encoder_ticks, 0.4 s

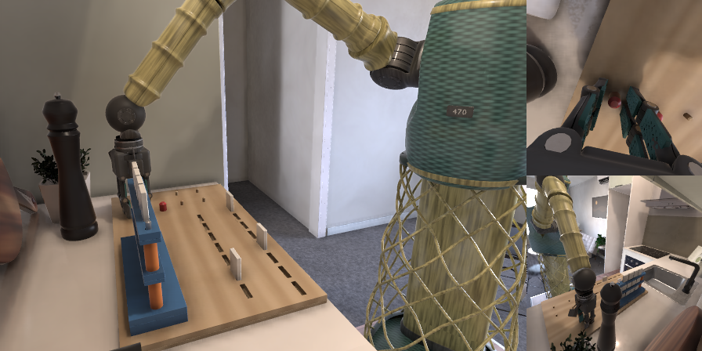R joints 124 22 -16 83 3 -39 79, 777 -584 37, 0 0 -100, -95 31 0, 31. Torso joints 730. Base. Camera 1230 186 381, -74 -60 -30, -63 78 0
3462,2295,1861,2987,2085,1606,2945,31,730,0,0,2048

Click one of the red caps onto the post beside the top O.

3461,2296,1862,2985,2086,1605,2944,2,730,0,0,2048
